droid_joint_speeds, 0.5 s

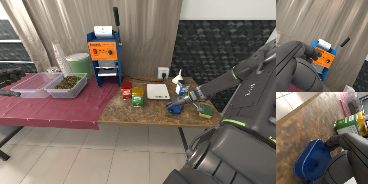R joints 5 123 -62 102 -150 -29 -148, 333 -570 38, 23 -26 -94, 75 66 0, 75, tips 13 -3 104, 20 85 104, 5 85 105, -8 35 48, -18 35 43. L joints 55 17 -18 87 95 -55 28, 588 24 350, -21 -97 -16, -88 25 -39, 81, tips 13 10 103, 18 -89 104, 3 -89 105, -11 -90 102, -24 -88 86. Torso joints 575. Camera 119 -61 514, 61 -55 -57, -67 -74 0

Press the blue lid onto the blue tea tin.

[-0.06, 0.21, 0.12, -0.04, 0.29, 0.31, 0.40, 0.25, -0.002, -0.015, 0.007, -0.001, 0.007, 0.000, 0.001, 0.007, 0.000, 0.000, 0.000, 0.000, 0.000, 0.000, 0.000, 0.00, 0.00, 0.00, 0.00, 0.00, 0.00, 0.00, 0.00, 0.000, 0.000, 0.000, 0.000, 0.000, 0.000, 0.000, 0.000, 0.000, 0.000, 0.000, 0.000, 0.000, 0.000, 0.000, 0.000]
